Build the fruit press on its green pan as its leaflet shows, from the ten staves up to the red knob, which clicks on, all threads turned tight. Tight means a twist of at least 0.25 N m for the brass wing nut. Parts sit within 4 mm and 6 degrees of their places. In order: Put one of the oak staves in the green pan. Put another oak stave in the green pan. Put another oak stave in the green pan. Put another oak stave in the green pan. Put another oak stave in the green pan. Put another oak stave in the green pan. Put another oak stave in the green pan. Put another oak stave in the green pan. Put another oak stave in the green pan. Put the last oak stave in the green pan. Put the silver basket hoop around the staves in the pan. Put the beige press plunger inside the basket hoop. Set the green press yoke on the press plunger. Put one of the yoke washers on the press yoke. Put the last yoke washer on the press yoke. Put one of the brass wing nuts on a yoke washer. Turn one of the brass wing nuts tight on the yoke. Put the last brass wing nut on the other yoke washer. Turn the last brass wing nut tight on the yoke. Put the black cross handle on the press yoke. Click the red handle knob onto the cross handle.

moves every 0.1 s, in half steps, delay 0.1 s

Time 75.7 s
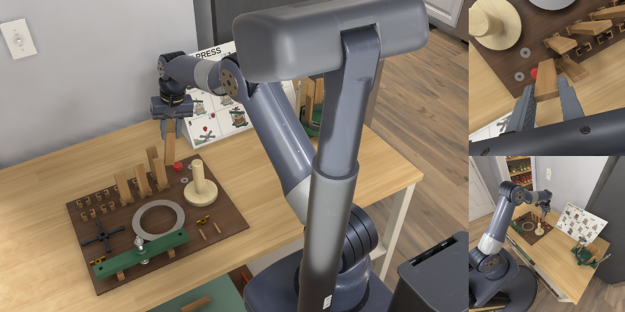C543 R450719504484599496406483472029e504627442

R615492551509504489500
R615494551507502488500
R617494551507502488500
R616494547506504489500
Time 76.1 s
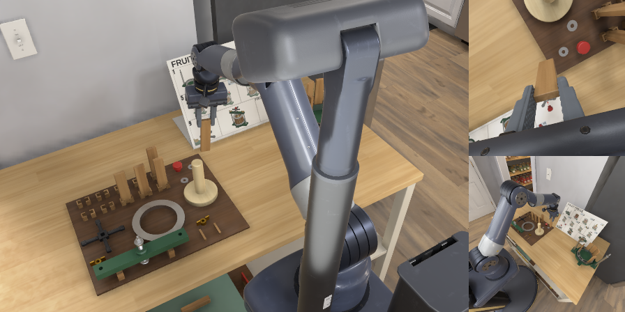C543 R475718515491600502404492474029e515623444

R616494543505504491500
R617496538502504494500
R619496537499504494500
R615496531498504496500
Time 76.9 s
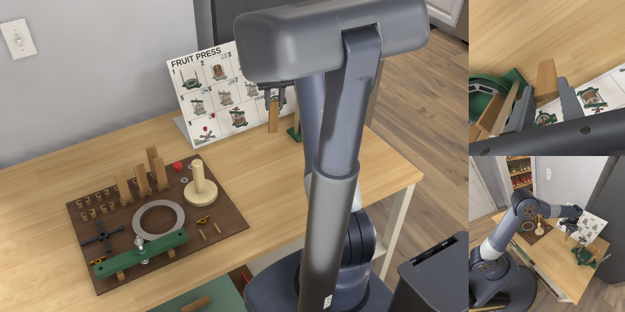C543 R527716532498600502402498479029e536623452

R617494533
R615496534500504497500
R613498534500504497500
R605502534501504498500
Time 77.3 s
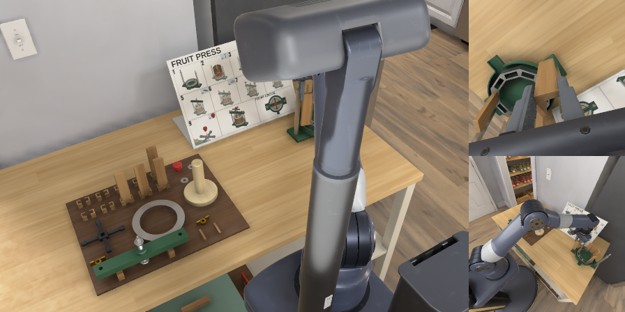C543 R552716540498600500402498483029e548629458

R593504530501504498500
R565510520
R535520510501502498500
R510518503
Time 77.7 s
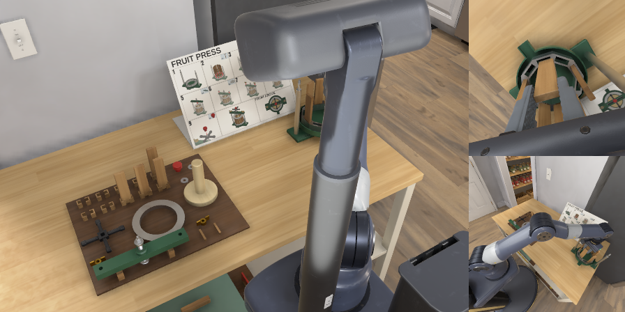C543 R570718546498600501401499485029e557637463

R501508498501500498500
hold
hold
hold
hold
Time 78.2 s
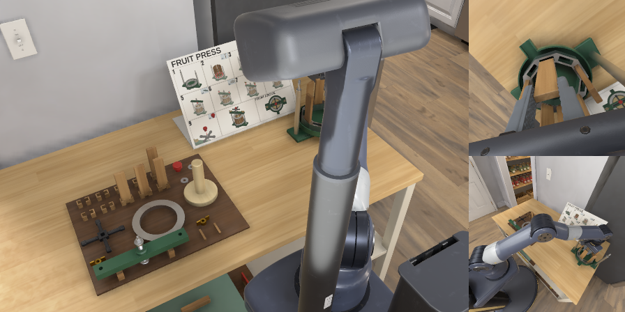C543 R571720546499600501401499485029e558639464

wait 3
R500508497
R498516499
R498518499
R500516497
R501518498
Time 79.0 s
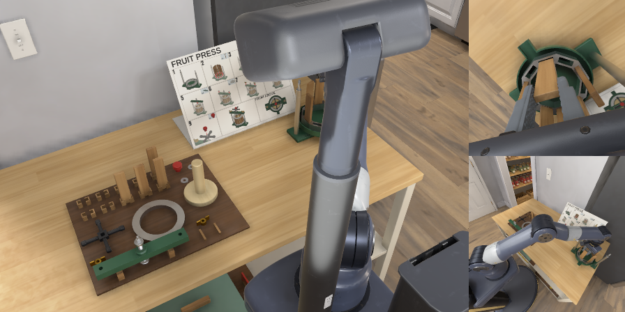C543 R570723546499600501401499485029e558640464

R501520498
R501522498
R500520497
R500514497
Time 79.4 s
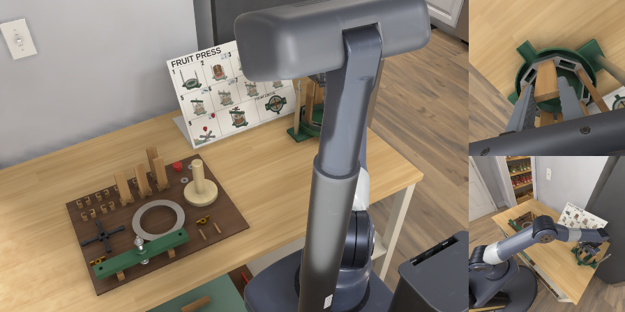C543 R571728546499600501401499485029e558641465

hold
hold
R500500497500500500514
hold
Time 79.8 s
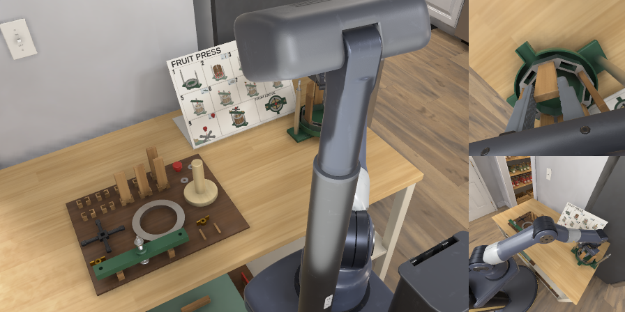C543 R571730546499600501401499485029e558642466

hold
hold
R501484498
R501460498
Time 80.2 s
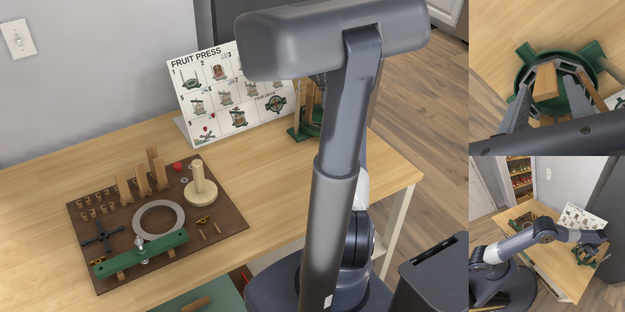C543 R571730546499600501401499485043e558642466

R491452495500496500500
R471464488500490500500
R442480480500478500500
R412490472500466500500
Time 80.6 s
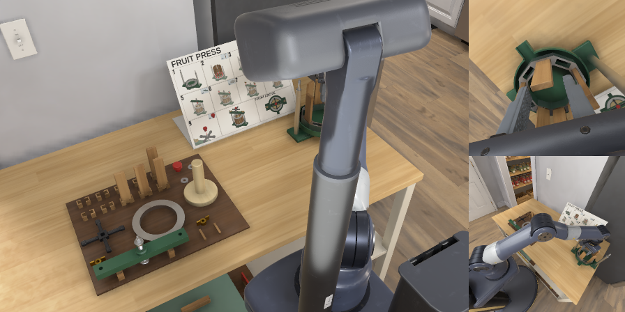C543 R568722545499600501402499481043e557638463

R392494466501458498500
R384496463501454498500
R383500462498452499500
R381502463498454499500
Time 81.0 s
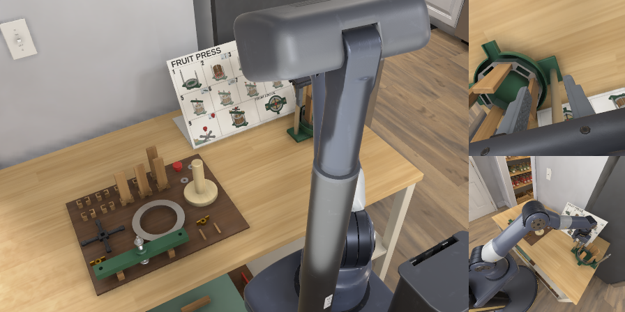C543 R546721539500600502412501453043e546629458

R381502463500454500500
R381500461500454500500
R384500463499454502500
R384502463499454502500
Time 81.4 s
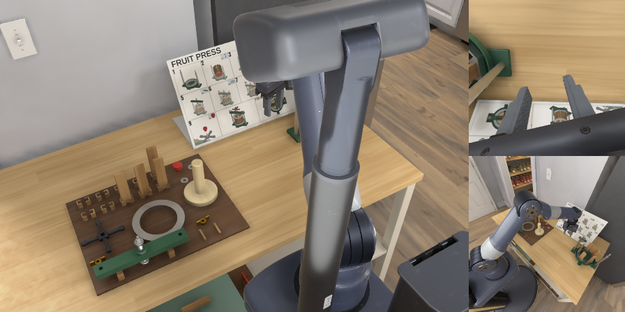C543 R520721531500600501434501425043e533625454

R386502464500456500500
R381502463500454500500
R381502463500454500500
R386502464500454500500
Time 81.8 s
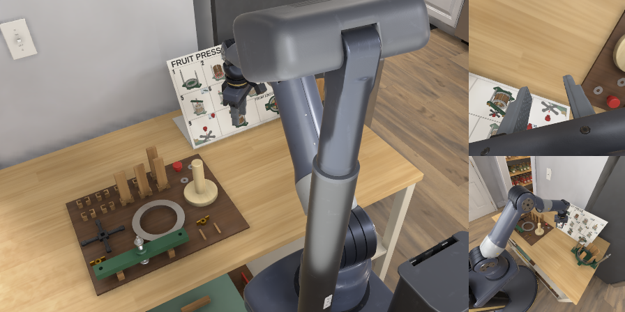C543 R493722523500600501464501407043e521625450

R384500463500454500500
R384500463499456502500
R383502462499454502500
R387502463500454500500
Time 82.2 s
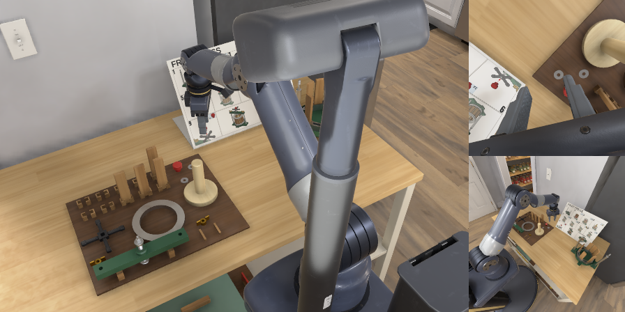C543 R467723515500600500499500400043e508629448

R386502464500454500500
R389500467500456500500
R402500469499462502500
R427500476500472503500
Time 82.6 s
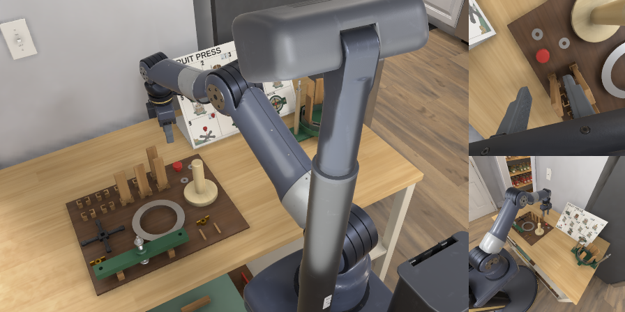C543 R441723507501600500534500406043e495638445

R458500485502482501500
hold
R500498500
hold
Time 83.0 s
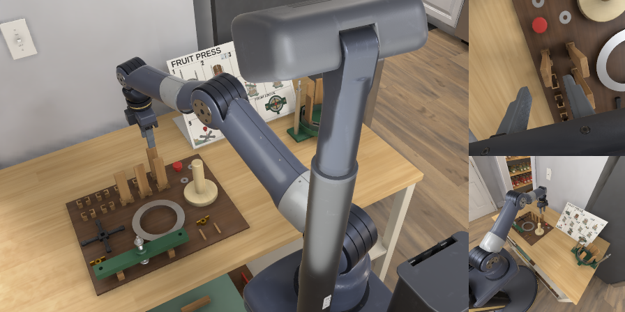C543 R430724503501600500547500412043e489644444

hold
R503522500499500502481
R503544500
R502550501500502500500
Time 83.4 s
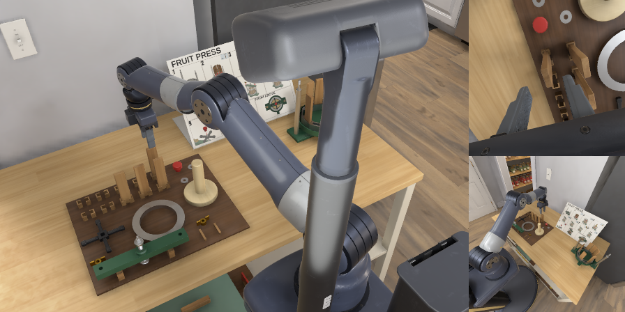C543 R430726504500600500547500412038e488645445

R503542500
R503524500
R503506500
hold
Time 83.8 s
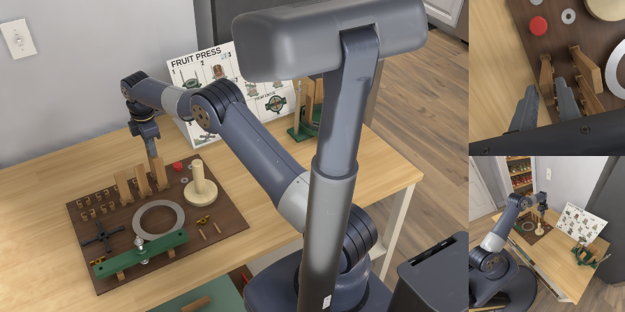C543 R431735504500600500546500411024e487649446

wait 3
R503498500
R504498501
hold
hold
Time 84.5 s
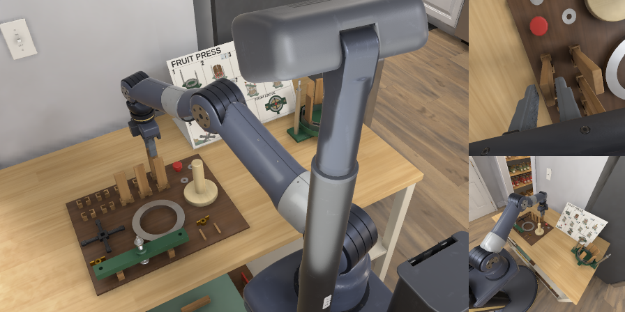C543 R431735504500600500546500411024e487649446

hold
R502498497500500500476
hold
hold
hold
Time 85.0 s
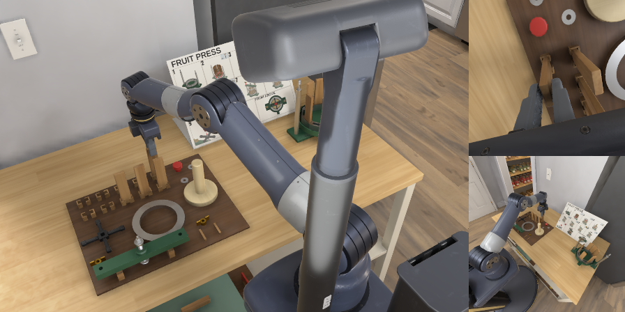C543 R431735504500600500546500411011e487648446

hold
hold
R503486500
R503464500
R513452503
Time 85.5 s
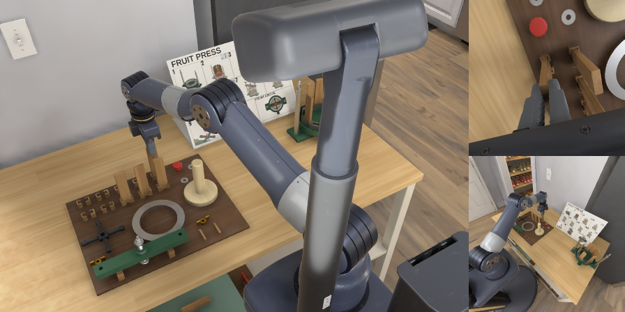C543 R431734504500600500546500411009e488648446

R529458508500504500500
R556468516500512500500
R584470525500518500500
R603468530500520500500
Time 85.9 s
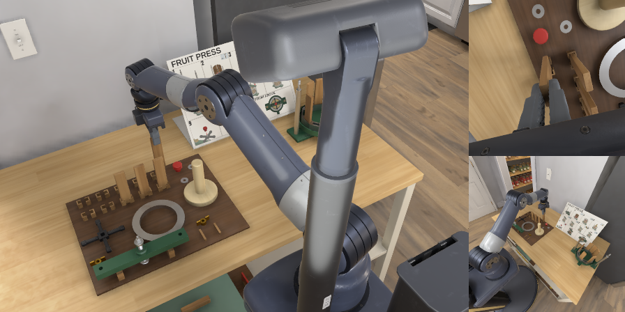C543 R437726506500600500543500410009e492641445

R614470533500522500500
R612472532500524500500
R615472534500524500500
R612472532500522500500
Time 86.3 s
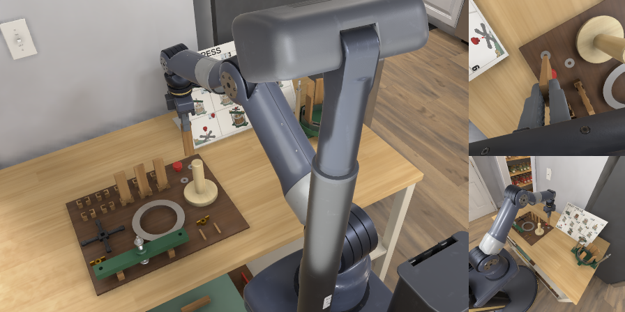C543 R461719513500600500527500404009e506630446

R611472533498522499500
R613470534500522497500
R614470533500524497500
R615470531498524499500
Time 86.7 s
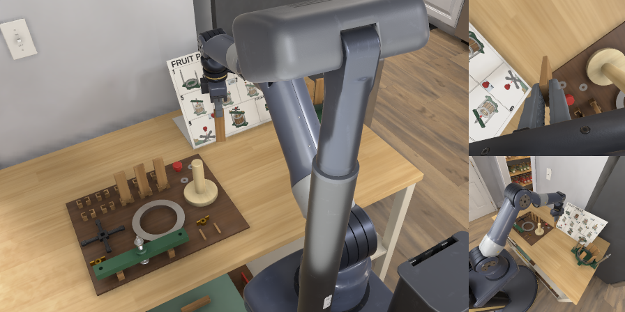C543 R485713521500600500510500400009e518624448

R613472530498522499500
R613472530500522497500
R612472532501522498500
R612472532500524500500
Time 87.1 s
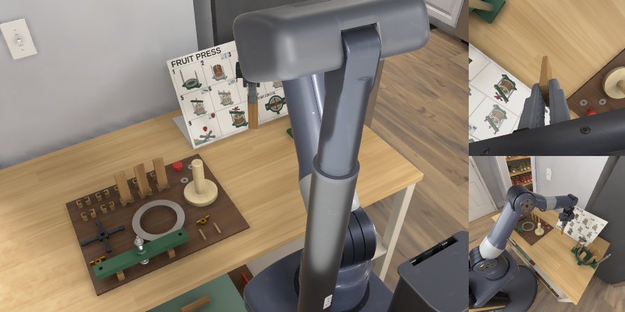C543 R510707529501600499492499400009e530622450

R611472533498524499500
R610472535500522497500
R610472538501522498500
R606472537503524500500
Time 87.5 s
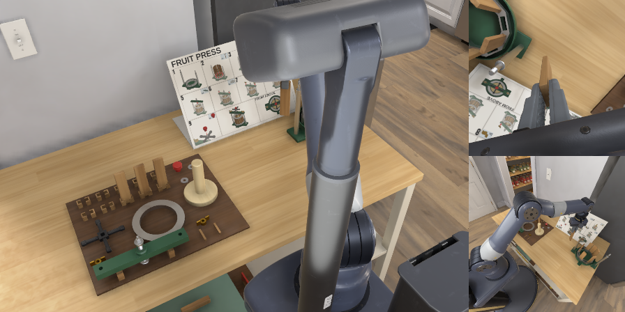C543 R535701537501600498474498403009e541625454

R603476537504524501500
R584484532504518501500
R560496524502512501500
R533522513500508500500
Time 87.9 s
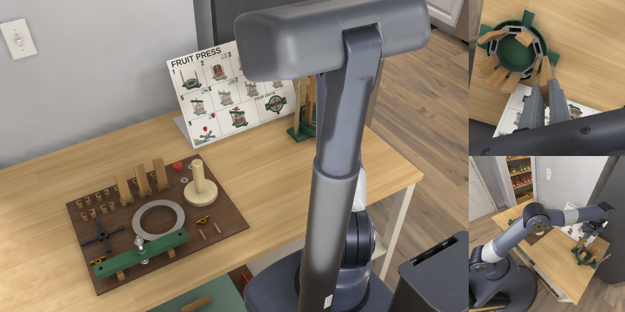C543 R557696545500600500459500409009e551632460

R512554504
R501572498
R500574497
R501568498
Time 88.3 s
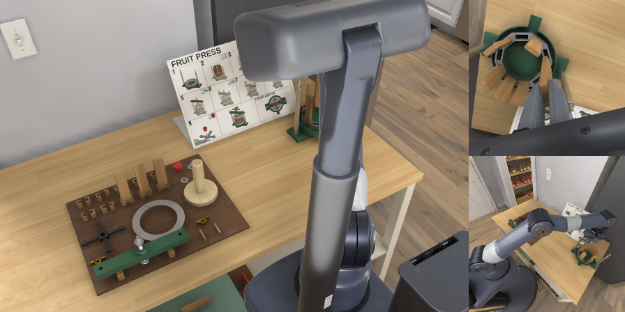C543 R561707547500600500455500411009e553636463

R501558498
R500540497
hold
R498500499
